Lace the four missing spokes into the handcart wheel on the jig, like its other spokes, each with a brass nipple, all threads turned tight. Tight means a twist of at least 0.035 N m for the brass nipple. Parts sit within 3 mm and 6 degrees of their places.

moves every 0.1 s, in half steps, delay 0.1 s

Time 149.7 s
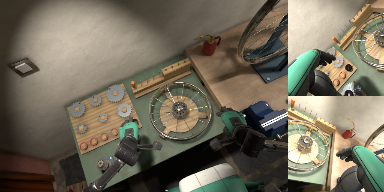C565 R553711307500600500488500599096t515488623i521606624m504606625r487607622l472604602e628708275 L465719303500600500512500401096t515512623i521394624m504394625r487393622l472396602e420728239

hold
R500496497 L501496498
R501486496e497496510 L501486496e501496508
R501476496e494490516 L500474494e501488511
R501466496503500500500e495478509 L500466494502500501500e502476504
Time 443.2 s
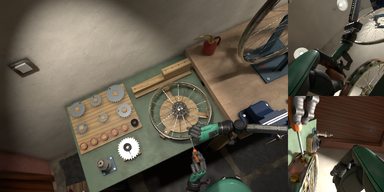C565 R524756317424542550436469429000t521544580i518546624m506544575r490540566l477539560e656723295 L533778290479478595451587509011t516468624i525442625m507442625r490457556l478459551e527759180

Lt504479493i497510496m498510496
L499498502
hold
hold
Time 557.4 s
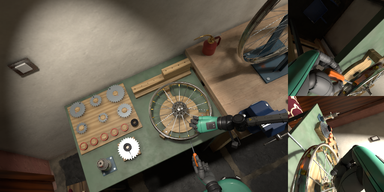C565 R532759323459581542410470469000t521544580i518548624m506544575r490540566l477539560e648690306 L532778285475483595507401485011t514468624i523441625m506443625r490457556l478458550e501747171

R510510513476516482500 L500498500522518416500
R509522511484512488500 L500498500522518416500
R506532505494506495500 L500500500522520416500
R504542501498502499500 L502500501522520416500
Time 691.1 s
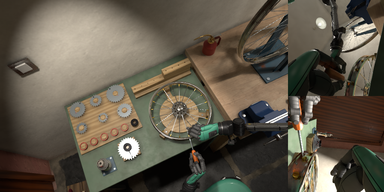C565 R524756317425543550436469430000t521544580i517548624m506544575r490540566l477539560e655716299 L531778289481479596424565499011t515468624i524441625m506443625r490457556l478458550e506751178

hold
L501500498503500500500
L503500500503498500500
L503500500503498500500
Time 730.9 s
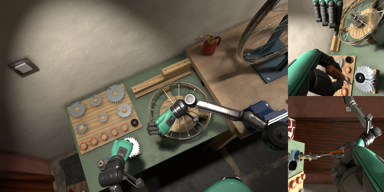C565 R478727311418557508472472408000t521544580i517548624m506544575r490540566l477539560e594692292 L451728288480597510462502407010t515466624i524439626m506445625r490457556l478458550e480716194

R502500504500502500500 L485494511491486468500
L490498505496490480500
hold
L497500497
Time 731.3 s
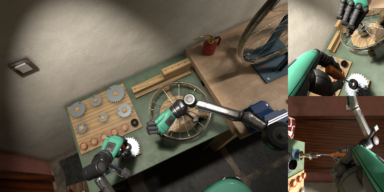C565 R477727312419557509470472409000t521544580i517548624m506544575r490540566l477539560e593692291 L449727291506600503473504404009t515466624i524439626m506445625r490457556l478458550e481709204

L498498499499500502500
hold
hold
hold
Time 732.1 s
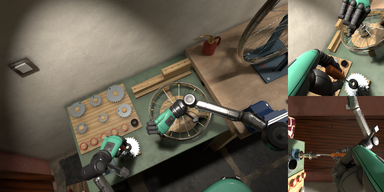C565 R478727312418557510470472409000t521544580i517548624m506544575r490540566l477539560e593692292 L449727291506600502473504404009t515466624i524439626m506445625r490457556l478458550e480709205

B520515473
B525518466
B529521460
B533523455
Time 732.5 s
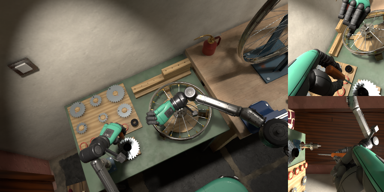C565 R477727323419557515464472411000t521544580i517548624m506544575r490540566l477539560e591692295 L447727304506600502467504406009t515466624i524439626m506445625r490457556l478458550e472709217

R500500500 B535525452
B536526451
B536526451
B536525452
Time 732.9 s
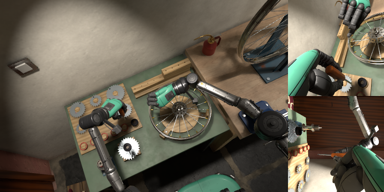C565 R479727348423557527450472418000t521544580i517548624m506544575r490540566l477539560e588692302 L447727334506600501453504412009t515466624i524439626m506445625r490457556l478458550e459709242

B534524454
B531522457
B527519462
B523516469
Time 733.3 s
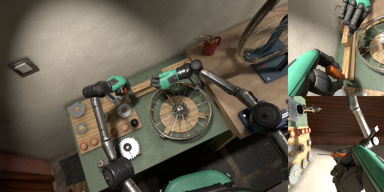C565 R484728370427557538439472426000t521544580i517548624m506544575r490540566l477539560e586692309 L450727361506600500441503419009t515466624i524439626m506445625r490457556l478458550e449709268

B517513476
B512509483
B506505491
hold
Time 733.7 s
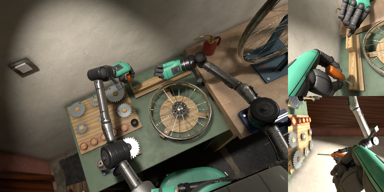C565 R489728382430557543434472430000t521544580i517548624m506544575r490540566l477539560e586692313 L454727375506600499435503424009t515466624i524439626m506445625r490457556l478458550e446709282

hold
hold
hold
hold
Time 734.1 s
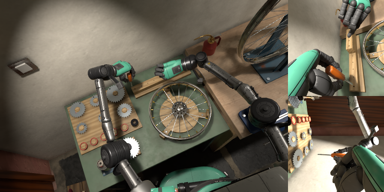C565 R490727381430557544434472431000t521544580i517548624m506544575r490540566l477539560e585692313 L455727375506600499434504425009t515466624i524439626m506445625r490457556l478458550e446709283

hold
hold
hold
L502504501
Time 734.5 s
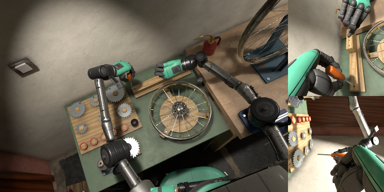C565 R489728382431557543434472431000t521544580i517548624m506544575r490540566l477539560e585692313 L454727376506600499435503424009t515466624i524439626m506445625r490457556l478458550e446709283

L498534517500498500500
L495566533500494500500
L496578541500494500500
L496576539500494500500
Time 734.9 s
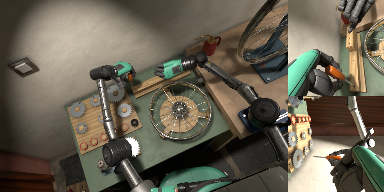C565 R489727382431557544434472431000t521544580i517548624m506544575r490540566l477539560e585692313 L454734379506600499436503423009t515466624i524439626m506445625r490457556l478458550e448710285

L496566526
L498556514
L499548504503498500500
L500542500
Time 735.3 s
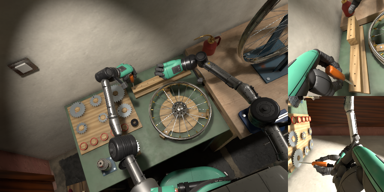C565 R489728382431557544434472431000t521544580i517548624m506544575r490540566l477539560e585692313 L453749385506600499438503422009t515466624i524439626m506445625r490457556l478458550e454709289

L500526500
hold
hold
hold
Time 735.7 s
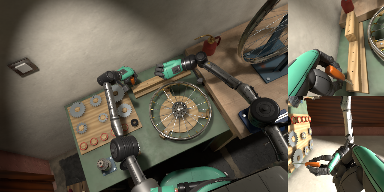C565 R489728382431557544434472431000t521544580i517548624m506544575r490540566l477539560e585692313 L453756385507600500439504421009t515466624i524439626m506445625r490457556l478458550e454711288

hold
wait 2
L500498497
hold
hold
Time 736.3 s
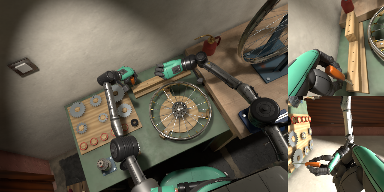C565 R489728382431557544434472431000t521544580i517548624m506544575r490540566l477539560e585692313 L453755385507600500438504421009t515466624i524439626m506445625r490457556l478458550e454712288

hold
L500504500501502498500
L497508500505502497500
L497508500508502497500
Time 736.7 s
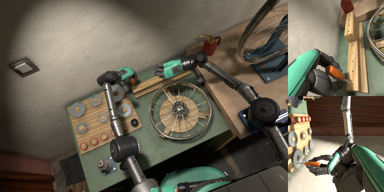C565 R489727382431557544434472431000t521544580i517548624m506544575r490540566l477539560e585692313 L453756385507600501438505422009t515466624i524439626m506445625r490457556l478458550e454712288

L497508500507502495500
hold
hold
L500498500502500501500
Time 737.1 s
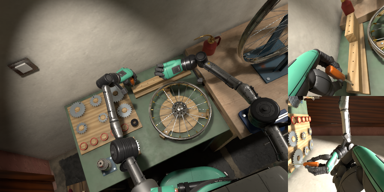C565 R489727382431557544434472431000t521544580i517548624m506544575r490540566l477539560e585692313 L453757385510599504437510423009t515466624i524439626m506445625r490457556l478458550e454713287

hold
hold
Lt504484495
L500500500
L500502500
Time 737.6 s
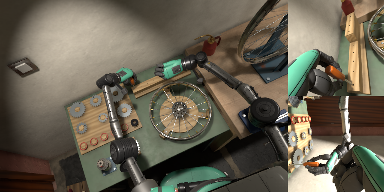C565 R489727382431557544434472431000t521544580i517548624m506544575r490540566l477539560e585692313 L453757385509599505437510423010t515466624i524439626m506445625r490457556l478458550e453714287

L501506498
L501508498
L500508500
L500510500
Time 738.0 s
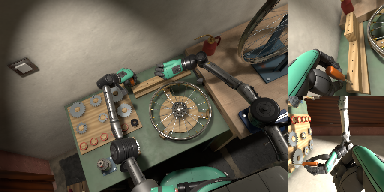C565 R489728382431557544434472431000t521544580i517548624m506544575r490540566l477539560e585692313 L453759385509599505437510423010t515467624i524440626m506445625r490457556l478458550e454714286

L500510500
hold
L500502500
hold
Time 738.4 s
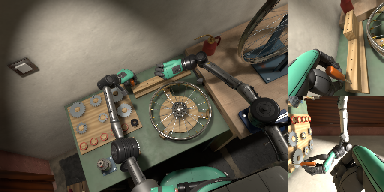C565 R489728382431557544434472431000t521544580i517548624m506544575r490540566l477539560e585692313 L453761385509599505437510423010t515467624i524440626m506445625r490457556l478458550e454714287

hold
hold
L501500498
L501502498
L500506500
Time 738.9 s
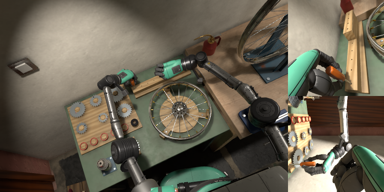C565 R489727382431557544434472431000t521544580i517548624m506544575r490540566l477539560e585692313 L453761385509599505437510423010t515467624i524440626m506445625r490457556l478458550e454714287

L500508500
L500508500
L500508500
L500510500
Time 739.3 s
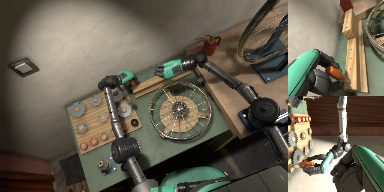C565 R489728382431557544434472431000t521544580i517548624m506544575r490540566l477539560e585692313 L453763385509599505437510423010t515467624i524440626m506445625r490457556l478458550e455715287

L500512500
L501512498
L500510500
L500506500
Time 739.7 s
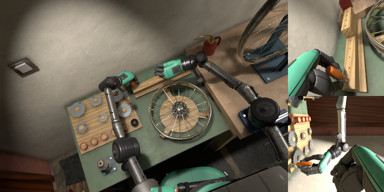C565 R489727382431557544434472431000t521544580i517548624m506544575r490540566l477539560e585692313 L453766385509599505437510423010t515467624i524440626m506445625r490457556l478458550e455715287

hold
hold
hold
Lt502491498i498509497
Lt501500500i500501500
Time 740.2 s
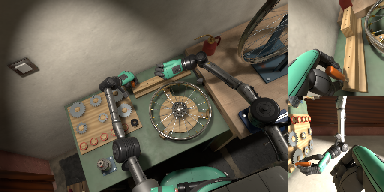C565 R489727382431557544434472431000t521544580i517548624m506544575r490540566l477539560e585692313 L453766385509599505437510423010t515467624i524440626m506445625r490457556l478458550e456715287

Lt500501500i500499500m500499500
Lt500501500i500498500m500498500
Lt500502500i500498500m500497500
Lt500502500i500498500m500496500
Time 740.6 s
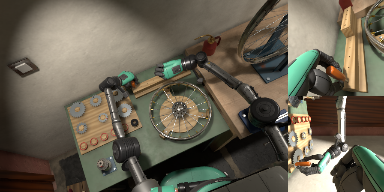C565 R489727382431557544434472431000t521544580i517548624m506544575r490540566l477539560e585692313 L453766385509599505437510423014t515469624i524438626m506444625r490457556l478458550e456715287

Lt500508499i500493499m500488500r500502503l501502503
Lt500511500i500489499m500484500r500501503l500501503
Lt500508500r500502507l500501504
Li500495500l500501502
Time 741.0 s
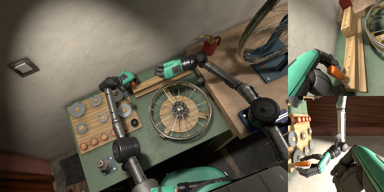C565 R489727382431557544434472431000t521544580i517548624m506544575r490540566l477539560e585692313 L453766385509599505437510423034t515478624i524429625m506430625r490458559l478459553e456715287

Lt500501500r500500504l501502504
Lr500500502
L500486500r500500502l501501503
L501462498
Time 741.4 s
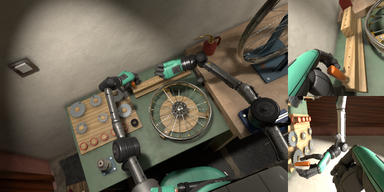C565 R489727382431557544434472431000t521544580i517548624m506544575r490540566l477539560e585692313 L453766385509599505437510423039t515480624i524426625m506426625r490459564l479461557e456715287

L500444497r500501501l500500502
L500440497r500501501
L500440494
L502438486
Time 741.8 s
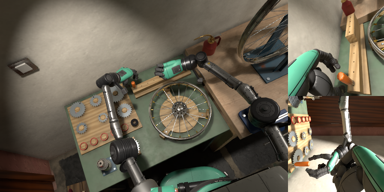C565 R489727382430557544434472431000t521544580i517548624m506544575r490540566l477539560e585692313 L453755385509599505437510423040t515480624i524426625m506426625r490460566l479461559e453714286

L503432469
L509424447e456518457
L510422430
L511420423
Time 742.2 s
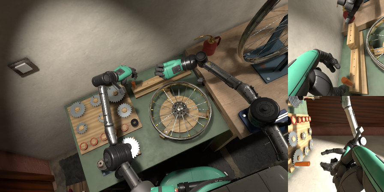C565 R489728382430557543434472431000t521544580i517548624m506544575r490540566l477539560e585692313 L454739377509599506438510423040t515480624i524426625m506426625r490460566l478461559e447716280

L508438441
L505472473
L502494494
hold
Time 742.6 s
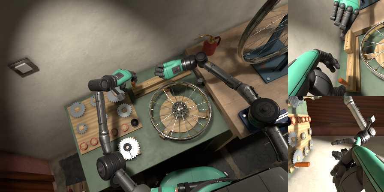C565 R489727382430557544434472431000t521544580i517548624m506544575r490540566l477539560e585692313 L455729367509599506438510423040t515480624i524426625m506426625r490460566l478461559e440718273

hold
hold
hold
hold
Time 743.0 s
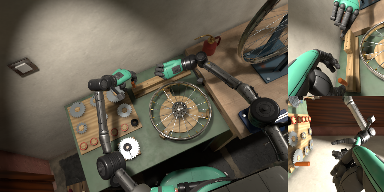C565 R489728382431557544434472431000t521544580i517548624m506544575r490540566l477539560e585692313 L455729367509599505438510423040t515480624i524426625m506426625r490460566l478461559e440718273

hold
hold
hold
hold
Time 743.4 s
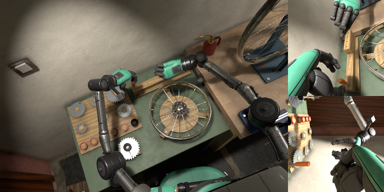C565 R489728382431557544434472431000t521544580i517548624m506544575r490540566l477539560e585692313 L455729367509599505437510423040t515480624i524426625m506426625r490460566l478461559e440718273

hold
hold
hold
hold
